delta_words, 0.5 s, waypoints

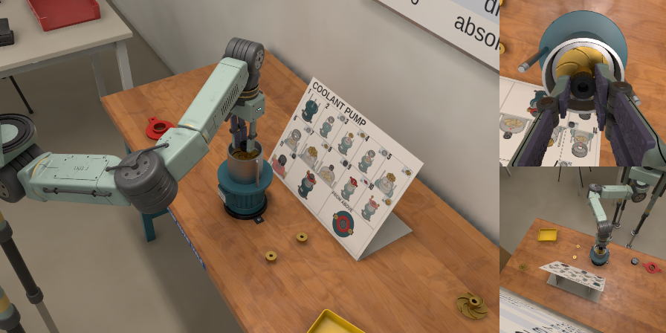R -11 833 988, 0 100 0, -74 0 67, 24. Base. Camera 1809, 0 68 73, 100 0 0

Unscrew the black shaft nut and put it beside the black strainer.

R right 0 ccw 2 open 10 B500500500
